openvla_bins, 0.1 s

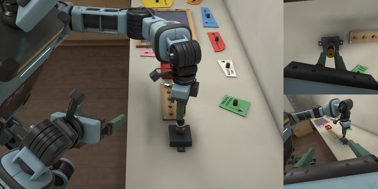R -104 49 978, 39 -22 90, 92 17 -35, 110. L 121 55 1241, 0 81 59, 28 -57 77, 24. Base. Camera 884, -1 -81 -59

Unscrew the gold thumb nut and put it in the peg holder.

128 128 128 128 128 128 255 128 128 128 128 92 103 1 128 128 128
